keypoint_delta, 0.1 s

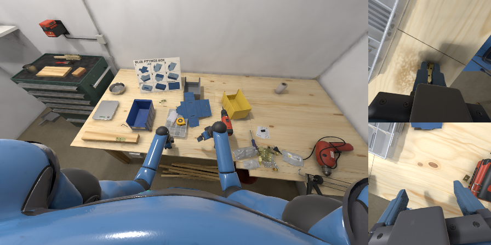R 146 766 389, -17 95 25, 90 5 43, 93. L -107 861 360, 10 100 2, 21 0 -98, 12. Base. Camera 1685, 0 83 55, 100 0 0

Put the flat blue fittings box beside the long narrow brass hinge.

R482515545494494517502500498 L500501500499500505501501496 B500500500
